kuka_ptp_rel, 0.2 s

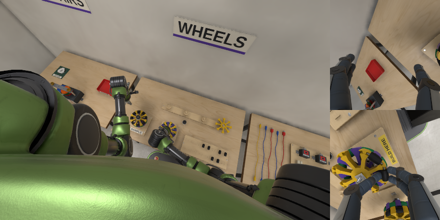R joints -68 -4 87 -41 -84 -76, 289 88 117, 6 10 -99, -87 48 0, 11, tips 0 -15 145, 12 13 147, -12 14 147. L joints 24 0 100 0 -106 0, 488 404 217, 51 23 -83, -75 -34 -56, 126, tips 0 75 145, 12 -74 147, -12 -74 147. Torso joints 832. Base. Camera 89 17 1034, 39 11 -91, 27 -96 0

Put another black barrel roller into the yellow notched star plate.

R: PTP_REL {A1 0.35, A2 2.70, A3 -3.24, A4 0.61, A5 -2.48, A6 -2.68}
R: GRIP(0.0)
